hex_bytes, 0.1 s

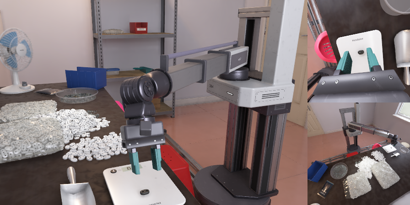R -18 331 559, 12 93 -35, -94 0 -33, 42. Base. Camera 1150, 0 29 96, 100 0 0

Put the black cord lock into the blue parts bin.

7CD8018818008008008EC800800800
